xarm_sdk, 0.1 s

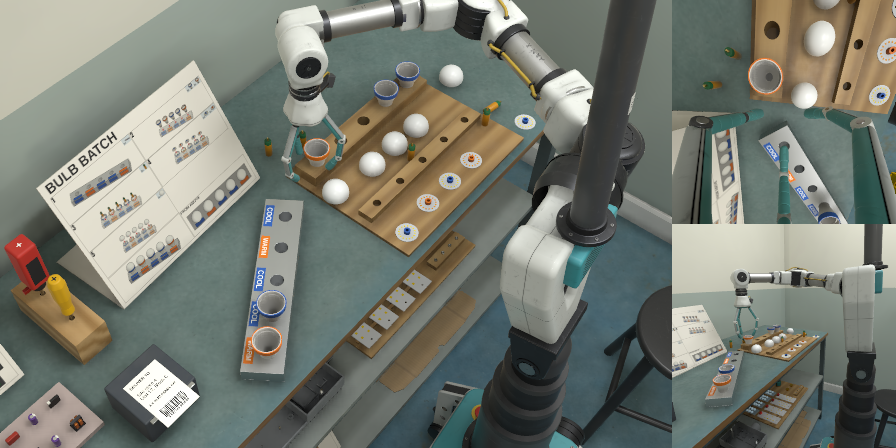R 586 -73 115, -1 1 -100, -87 49 1, 70, tips 0 -42 199, 36 21 199, -36 21 199. Base. Camera -160 900 1488, 35 -50 -79, -82 -57 0
arm.set_servo_cartesian([585.6, -72.8, 115.0, 179.5, 0.0, -119.1])
arm.set_gripper_position(340)
arm.move_thumb(0.0, -41.6, 199.4)
arm.move_index(35.8, 20.7, 199.4)
arm.move_middle(-35.6, 20.6, 199.2)
base.move(0.0, 0.0, 0.0)

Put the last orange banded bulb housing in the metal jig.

arm.set_servo_cartesian([608.6, -127.8, 116.7, 179.8, -0.2, -117.1])
arm.set_gripper_position(342)
arm.move_thumb(0.0, -41.5, 199.1)
arm.move_index(36.1, 20.8, 199.5)
arm.move_middle(-35.5, 21.4, 199.2)
